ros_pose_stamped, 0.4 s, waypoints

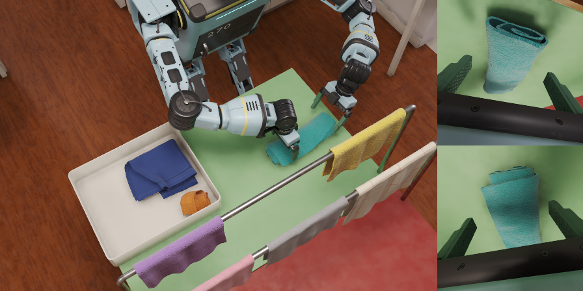R 510 -39 863, 0 9 -100, -100 0 0, 110. L 494 149 855, 4 -49 -87, 100 7 0, 110. Base. Camera 1150 -612 2372, -44 22 -87, 51 86 -4
right_pose: {position: {x: 0.5105, y: -0.0395, z: 0.8627}, orientation: {x: -0.708, y: 0.705, z: 0.031, w: 0.033}}
right_gripper: {position: 0.1100}
left_pose: {position: {x: 0.4942, y: 0.1494, z: 0.8554}, orientation: {x: 0.658, y: 0.708, z: -0.173, w: 0.189}}
left_gripper: {position: 0.1095}
base: {forward: 0.0000, left: 0.0000, turn_left: 0.000}

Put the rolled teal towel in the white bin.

right_pose: {position: {x: 0.5063, y: -0.0375, z: 0.8011}, orientation: {x: -0.711, y: 0.702, z: 0.025, w: 0.023}}
left_pose: {position: {x: 0.4998, y: 0.1439, z: 0.7990}, orientation: {x: 0.669, y: 0.698, z: -0.178, w: 0.183}}
left_gripper: {position: 0.1100}
base: {forward: 0.0000, left: -0.0001, turn_left: 0.000}
